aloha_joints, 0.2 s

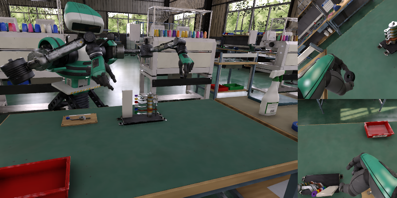R joints 80 59 -50 120 68 -100 125, 517 -194 214, 22 55 -81, 46 -79 -41, 26, tips 15 18 124, 15 76 125, 6 44 75, -10 40 66, -22 40 60. L joints 101 47 -75 68 94 -69 -16, 667 259 204, 0 0 -100, -81 59 0, 15, tips 14 -26 124, 15 -67 125, 7 -45 63, -10 -43 56, -22 -42 51. Torso joints 198. Base. Camera 1130 -818 428, -52 79 -31, 83 56 3
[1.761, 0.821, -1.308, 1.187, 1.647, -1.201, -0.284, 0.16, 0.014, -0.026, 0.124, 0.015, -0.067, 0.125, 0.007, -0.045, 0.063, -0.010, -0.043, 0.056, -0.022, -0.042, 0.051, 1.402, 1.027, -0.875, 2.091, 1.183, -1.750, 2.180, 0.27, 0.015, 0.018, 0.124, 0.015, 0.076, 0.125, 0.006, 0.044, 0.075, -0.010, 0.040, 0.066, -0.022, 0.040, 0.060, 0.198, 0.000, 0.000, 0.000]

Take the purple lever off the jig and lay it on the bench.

[1.758, 0.820, -1.309, 1.185, 1.648, -1.199, -0.285, 0.00, 0.015, -0.041, 0.120, 0.017, -0.055, 0.122, 0.007, -0.045, 0.063, -0.010, -0.043, 0.056, -0.021, -0.042, 0.051, 1.562, 0.954, -1.047, 2.067, 1.171, -1.749, 2.178, 0.27, 0.015, 0.019, 0.124, 0.014, 0.076, 0.125, 0.006, 0.044, 0.075, -0.010, 0.040, 0.066, -0.022, 0.040, 0.060, 0.199, 0.000, 0.000, 0.000]
